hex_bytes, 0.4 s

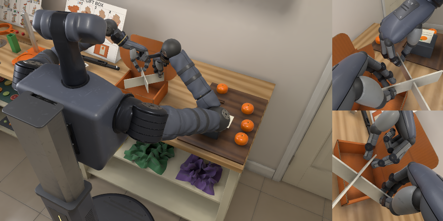R -12 809 1055, 4 100 3, -37 -2 93, 0, tips 15 40 124, 24 53 125, 7 52 126, -10 43 56, -22 42 51. L -89 801 1080, 18 87 -46, -94 3 -33, 5, tips 15 -35 124, 24 -55 125, 6 -55 124, -10 -43 55, -22 -42 51. Base. Camera 1815, 1 70 71, 100 -2 0

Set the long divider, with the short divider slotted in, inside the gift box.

800800800800800800FFF8008008008008008008008008008008008008008008007F180081C800800800DD68008008008037CB7FE8007CF80C8038278647FC80B843800800800
